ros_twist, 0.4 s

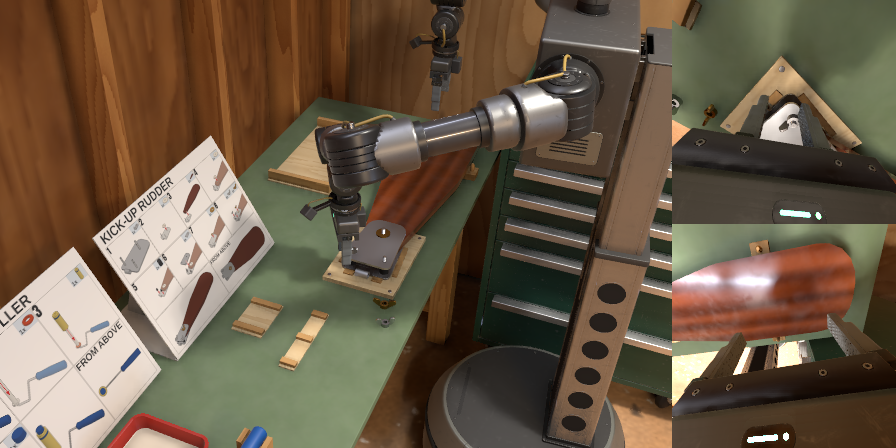R 378 -297 203, 0 0 -100, -2 -100 0, 110. L 474 251 62, -1 0 -100, 44 -90 0, 41. Base. Camera 90 1534 1124, 24 -77 -59, -95 -30 0

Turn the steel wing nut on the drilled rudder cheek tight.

right_twist: {linear: {x: 0.000, y: 0.000, z: 0.000}, angular: {x: 0.00, y: 0.00, z: 0.00}}
right_gripper: {position: 0.110}
left_twist: {linear: {x: -0.026, y: -0.038, z: -0.001}, angular: {x: 0.01, y: -0.01, z: 0.07}}
left_gripper: {position: 0.042}
cmd_vel: {linear: {x: 0.000, y: 0.000}, angular: {z: 0.000}}
